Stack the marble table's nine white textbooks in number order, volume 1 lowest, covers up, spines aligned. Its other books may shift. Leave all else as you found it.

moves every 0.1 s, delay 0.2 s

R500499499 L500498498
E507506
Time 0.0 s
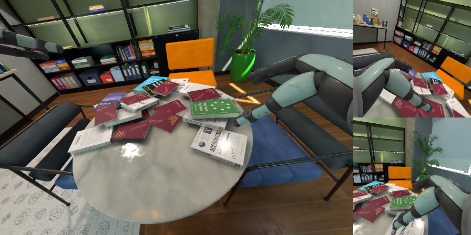C541 R522528291447566554552476582081t513490603i518589604m503590605e606514236 L436506312552546572583492445080t513510603i518411604m503411605e372524259 E517519

E520518
L500499499 E530527
E526524
hold
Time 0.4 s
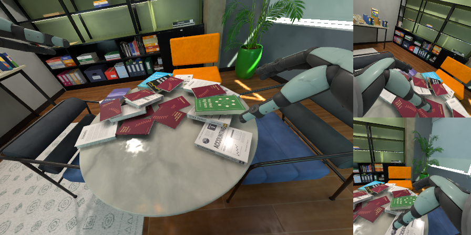C543 R525528290450566556556476579081t513490603i518589604m503590605e606513232 L440505315555546569581492441080t513510603i518411604m503411605e374523265 E520522

hold
hold
hold
hold
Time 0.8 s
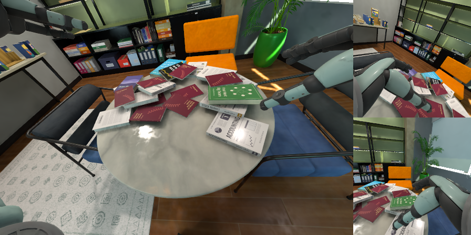C546 R530526289453566559561476575081t513490603i518589604m503590605e607511225 L447504319560546566576492436080t513510603i518411604m503411605e377522274 E524526

hold
R500498498 L499498498
R500493497e500497498 L499493497e499496498
R500485496501500500500e499489495 L498485495501500500500e497486493
R499477495e498481492 L498477494e495475488
R499472495501500500500e497477491 L498472495501500500500e495467484
R500473498e497478491 L499473497e495466484
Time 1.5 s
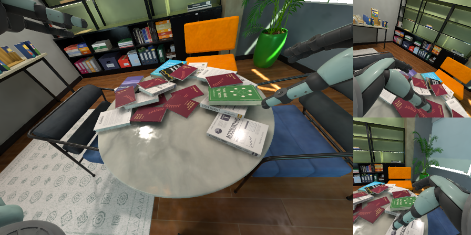C546 R530526289454566559561475575081t513490603i518589604m503590605e607511224 L447504320560546566576492436080t513510603i518411604m503411605e377521273 E524526

R501476500e498480492 L500477499e495467485
R501479501e498481493 L501479500e495468484
R501482500e498482493 L501481500e496469485
R501483499e498484494 L500483500e496470485
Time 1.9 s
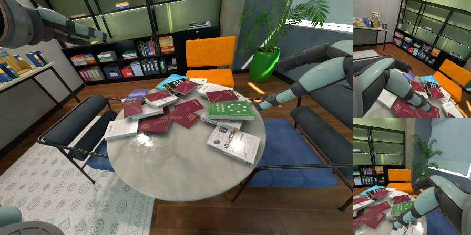C542 R534529296454565561562475574081t513490603i518589604m503590605e609516227 L451507327561545565576492435080t513510603i518411604m503411605e379522276 E524526

R501481500e498483494 L500482500e497466483
R501483500e498484495 L501483500e497463481
R501490501499500500500e498487496 L501489501499500500500e498465482
R501497501 L501496501e499477488
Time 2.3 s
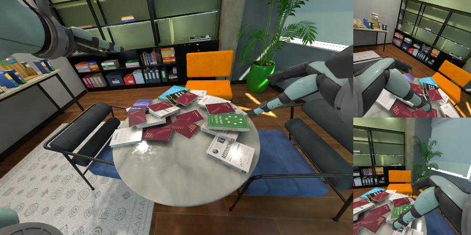C539 R537533303455565561563475574081t513490603i518589604m503590605e610520230 L455512335561545565575492435080t513510603i518411604m503411605e380520276 E524526

R501500501 Le500492495
L500500500
hold
R500497498
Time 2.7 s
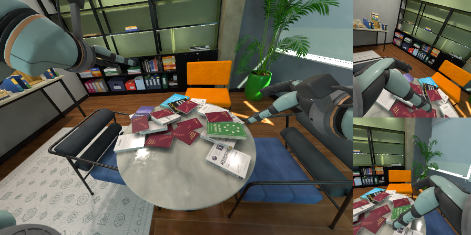C537 R540540308455566560563476574081t513490603i518589604m503590605e612524233 L458518340561546564575492434080t513510603i518411604m503411605e381517276 E524526

hold
Li499500500m500506500
Li498500500m500528495
Li496500500m501547477
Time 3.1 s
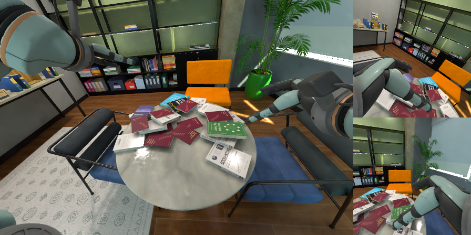C538 R540539307455566560563476574081t513490603i518589604m503590605e611523232 L457517340561546564575492434080t513510603i518411604m503411605e381517275 E524526

Li496500500m502543464
R500498498 Lm503524467
Lm502508481
hold
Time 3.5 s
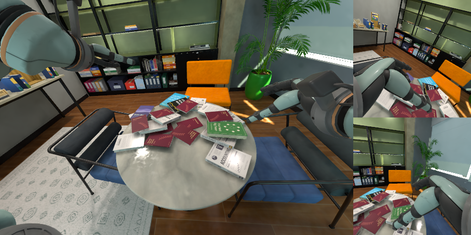C538 R540539308455566560563476574081t513490603i518589604m503590605e611523232 L457517340561546564575492434064t513510603i514411604m504456585e381517275 E524526

Lm500501495
hold
Ri499500500m500494500
Ri497500500m500472495
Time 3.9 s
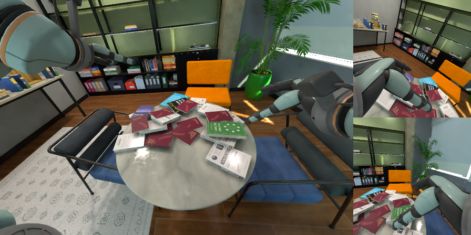C538 R540539307455566560563475574081t513490603i518589604m503590605e611523232 L457517340561546564575492434060t513510603i513412604m506464565e381517275 E524526

Ri496500500m501453477
Ri496500500m502457464
Rm503476467
Rm501492481
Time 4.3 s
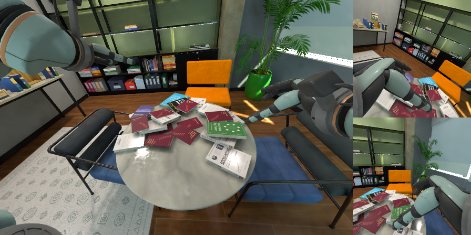C538 R540539307455566560563476574073t513490603i515589604m502561599e611523232 L457517340561546564575492434060t513511603i513412604m505464563e381517275 E524526

hold
Rm500499495
R501499499t500502501i500497501
R505504500499499501500t500508501i500492501
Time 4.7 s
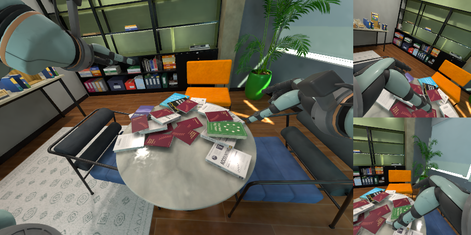C538 R540539307455566560563476574060t513490603i513588604m505537566e611523232 L457517340561546564575492434060t513511603i513412604m505464563e381517275 E524526

R511510500498499503500t500512501i500489501m500500499
R519519501497498505500t500508502i500495501
R526527503496496506500t500515503i500487501m500500498
R531533504495496507500t500499500i500503499m500500499
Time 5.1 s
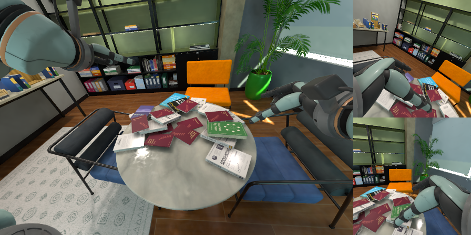C538 R542542308453566559563478575050t513495604i513580607m505536563e614526230 L457517340561546564575492434060t513511603i513412604m505464563e381517275 E524526

R532536504495496508500i500502498
R530534504495496508500t500493498i500505498m500500501
R527530504496496507500t500498499i500499499
R521522503497497505500t500502499
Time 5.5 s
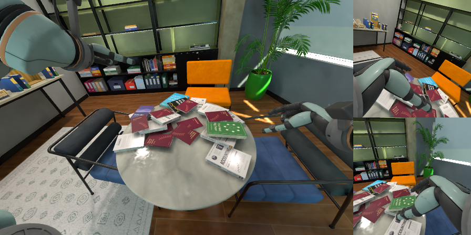C538 R554556310443564551560490580042t513501606i513576606m505536562e620538219 L457517340561546564575492434060t513511603i513412604m505464563e381517275 E524526

R513514501498498503500i500499500
R506506500499499502500t500503500i500498500
Rt500516500i501483499m500500498
Rt500502500i500501500m500501500
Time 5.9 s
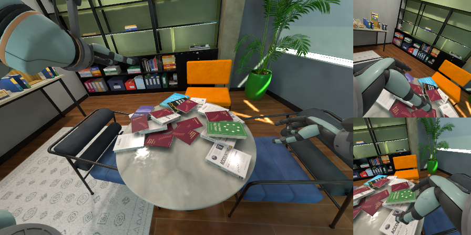C538 R563567311435561544556499583043t513501604i513576605m505536563e623543212 L457517340561546564575492434060t513511603i513412604m505464563e381517275 E524526

Ri500505500m500501500
Rm500500501
Ri500503500
R499498498
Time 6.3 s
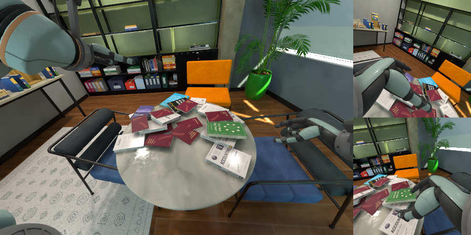C538 R564568311434561544556500583036t513506605i513573605m505537562e623544212 L457517340561546564575492434060t513511603i513412604m505464563e381517275 E524526

R499497498t500499500
hold
hold
hold
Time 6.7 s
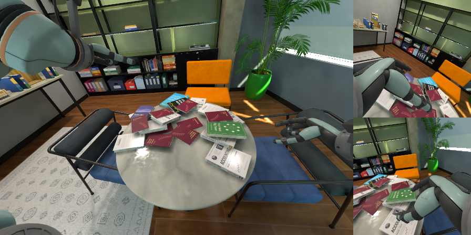C538 R564567311434561544556500583040t513503604i513576605m505537563e623543212 L457517340561546564575492434060t513511603i513412604m505464563e381517275 E524526

R499501500499499498500 L500504500500502502500t500495501i500506501
R498505502498497496500 L500511502499505504500t500489501i500511501
R496511504497495493500 L501521505498509505500t500492501i500510500e496541529
R494516507496494490500 L501530507498512507500t500494500i500501499e497554532
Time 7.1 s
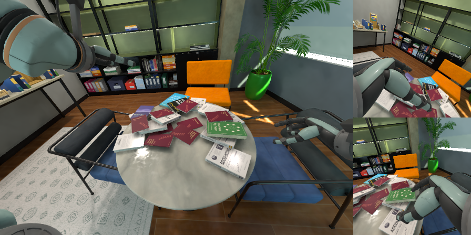C538 R563568311435563543555500584041t513503604i513576605m505537563e623543213 L457519340562547563574493433055t513508604i513417606m505464563e381518276 E524526

R494518509494493488500 L501536509498513509500t500495500i500501499e498550522
R493519508494491487500 L502537508498514510500t500489501i500509501m500500499e497544512
R493520507494491487500 L503536507498515510500t500498500i500502500
R494520507494492488500 L503537507497515510500t500489500i500511500
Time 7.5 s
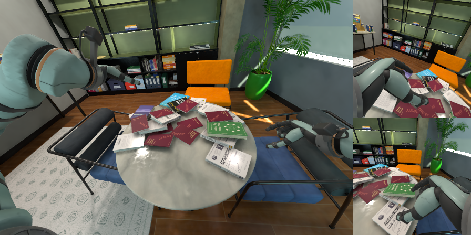C538 R561576314442575531546498589041t513503604i513576605m505537563e621543219 L459533343566557549560499420042t513499605i513423605m505464563e379538287 E524526

R494519508495492488500 L503537508497514510500t500503499i500496499
R494517507495493489500 L503538509498514510500
R496512505496495492500 L504537509498515510500e500523500
R498507503498497495500 L504537508497515510500e503519502
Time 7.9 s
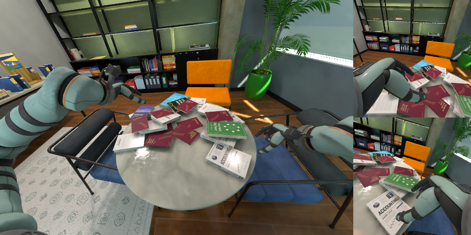C538 R559586318454587517533499594041t513503604i513576605m505537563e618543228 L460551347565569532541503409034t513493605i513429605m505464562e378553288 E524526

L504537508497515510500t500501500
L505537507498514510500
R500499498500500500500 L505537507498514510500
L504536508498515510500e507510507
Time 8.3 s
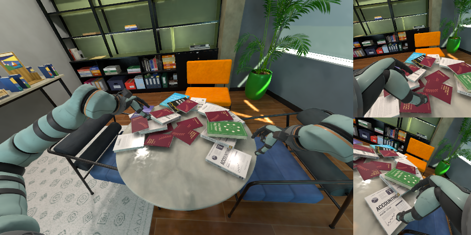C538 R558589319459590512530500596041t513503604i513576605m505537563e616543233 L462569351559580514518504402040t513497604i513424605m505464562e378561288 E524526

L504535508498514510500e509511509
L504532507498512509500
L503522505499509506500
L502513502499506504500
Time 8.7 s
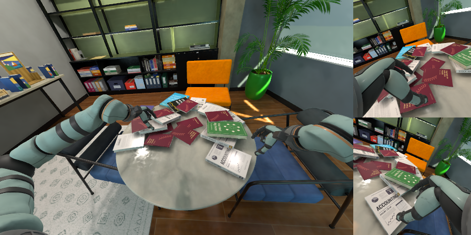C538 R558590319459591512530500596041t513503604i513576605m505537563e616543233 L464586354547588499495502400041t513497604i513424605m505464562e381565290 E524526

L501506500
L500501499500501501500
hold
hold
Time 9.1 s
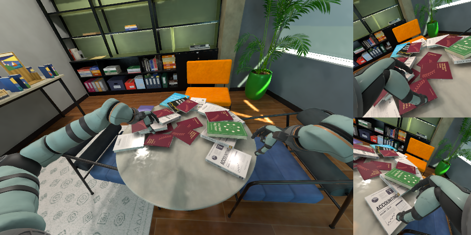C538 R558590319459591512530500596041t513503604i513576605m505537563e616543233 L464592356542591495488500401041t513497604i513424605m505464562e383567292 E524526

hold
hold
L500497498
L500496498
L500496498
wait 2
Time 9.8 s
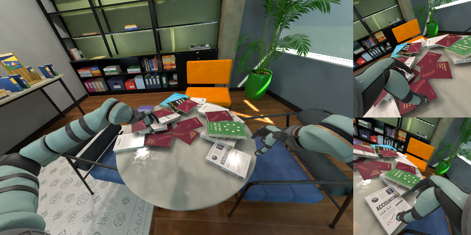C538 R558590319459591512530500596041t513503604i513576605m505537563e616543233 L464592355542591495487500401041t513497604i513424605m505464562e382566292 E524526

hold
B506498505
B518495517
L502500501 B532492529
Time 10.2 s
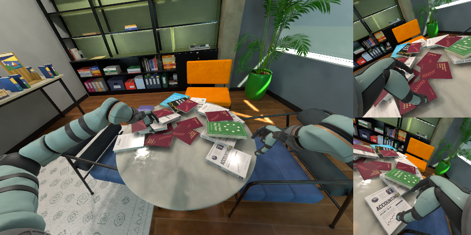C538 R558589319459591512530500596041t513503604i513576605m505537563e616543233 L464592355542591495487500401041t513497604i513424605m505464562e383566292 E524526

B544490539
B550488544
B551488545
B546489542
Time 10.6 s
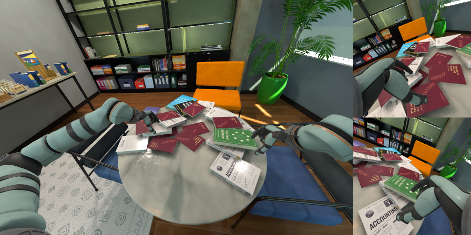C537 R558590320459590512530500595041t513503604i513576605m505537563e615543229 L464592356542591495487500401041t513497604i513424605m505464562e383567293 E524526

B537491534
B524494522
B510498509
hold
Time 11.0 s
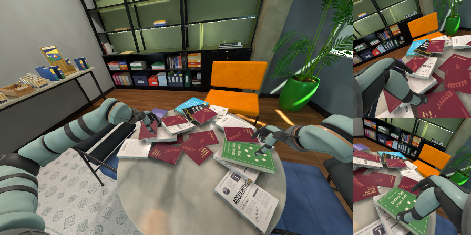C538 R558590318459590512529501596041t513503604i513576605m505537563e614542229 L464592354542591494487500401041t513497604i513424605m505464562e381566290 E524526

hold
hold
hold
hold
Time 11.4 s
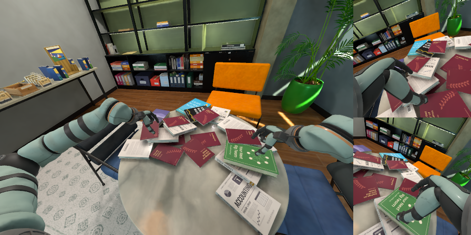C537 R558589319460591513530500596041t513503604i513576605m505537563e616543233 L464591355542591495487500401041t513497604i513424605m505464562e383566292 E524526

hold
hold
hold
hold
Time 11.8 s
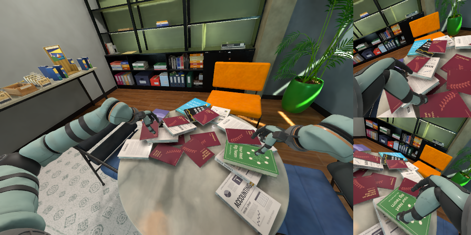C538 R558590319459590512530500596041t513503604i513576605m505537563e616543233 L464592355542591494487500401041t513497604i513424605m505464562e382566291 E524526

E499502
E490518
E476544
E463568
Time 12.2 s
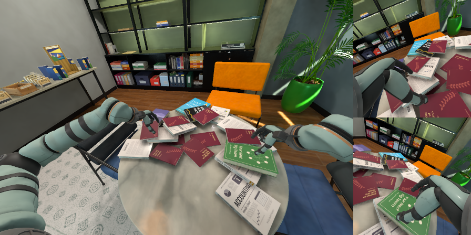C538 R558589319459591512529500596041t513503604i513576605m505537563e616543233 L464592355542591495488500401041t513497604i513424605m505464562e382566291 E524526

E459574
E468558
hold
hold
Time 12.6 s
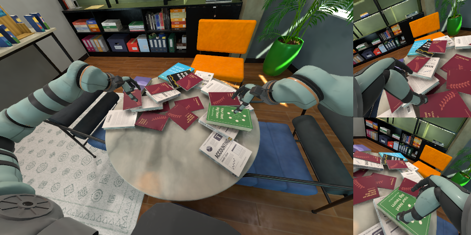C554 R544583331458591506515500599041t513503604i513576605m505537563e614537254 L445586353542591501502500400041t513497604i513424605m505464562e374560278 E516542

hold
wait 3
L500497499
L500492499
L501486498
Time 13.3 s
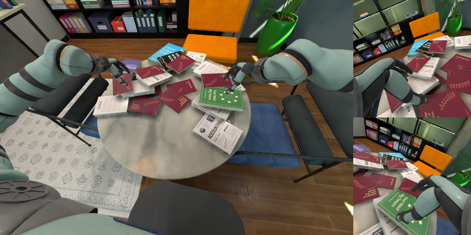C559 R539582334458591504511500599041t513503604i513576605m505537563e613535260 L440584352542591503506500400041t513497604i513424605m505464562e372559274 E513546

L501479498
L500474498
L500477499
L500483499
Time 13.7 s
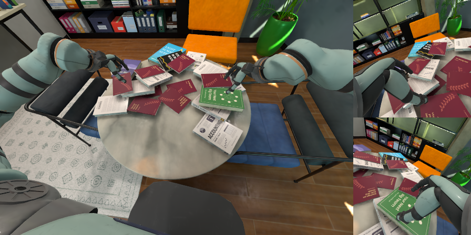C559 R539582334458591504511500599041t513503604i513576605m505537563e613535260 L440579352542591503506500400041t513497604i513424605m505464562e372555274 E513546

L500490499
hold
hold
hold
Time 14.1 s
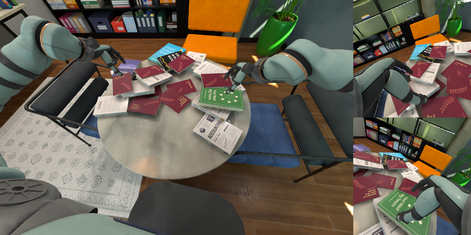C559 R539582334458591504511500599041t513503604i513576605m505537563e612535260 L440572352542591503506500400041t513497604i513424605m505464562e372551275 E513546

L501498498
L504498497498499497500
L509498496495498492500
L514498494492497486500e503505504
L520496493489495481500e503504504
